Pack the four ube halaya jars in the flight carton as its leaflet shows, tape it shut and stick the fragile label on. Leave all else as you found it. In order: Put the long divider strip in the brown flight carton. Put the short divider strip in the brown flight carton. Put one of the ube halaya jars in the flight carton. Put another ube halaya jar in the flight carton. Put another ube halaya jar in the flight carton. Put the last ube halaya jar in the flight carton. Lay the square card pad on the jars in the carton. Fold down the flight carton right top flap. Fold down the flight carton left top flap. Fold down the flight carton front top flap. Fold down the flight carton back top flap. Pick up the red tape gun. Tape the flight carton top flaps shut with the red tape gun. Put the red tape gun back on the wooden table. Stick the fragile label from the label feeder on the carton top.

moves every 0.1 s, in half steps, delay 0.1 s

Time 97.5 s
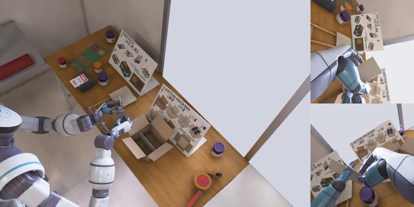C558 R465911479489551585599500513000t521548652i530566654m506567653e431938328 L461900493599500515513450414082t521494653i530391654m506391654e323954486

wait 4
Lt501500500
L499500503
hold
L499500503
hold
hold
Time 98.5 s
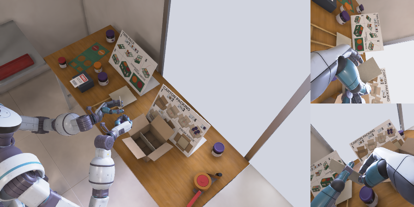C558 R465911479489551585599500513000t521548652i530566654m506567653e431938328 L461900494599500515513450414082t522494653i530391654m506391654e323954486

L471492501
R502498499 L443484506e463506514
R506488498499494496500 L434482517509500508500e457502523
R511476496498488492500 L447484530520502517500e464502514
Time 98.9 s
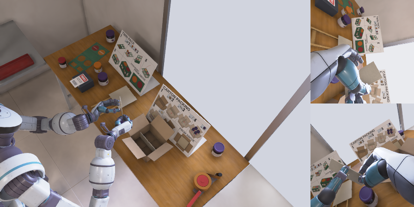C558 R465910479488552585599499515000t521548652i530566654m506567653e432937327 L452898496599502515514452413082t522494653i530391654m506391654e317955488

R522462495496480487500 L459486541526502523500e466494526
R529452493494474483500 L462490544527502525500e466484549
R533444491494470481500 L462490546529504524500e463472567
R531442492492468482500 L461492547527504525500e460470570
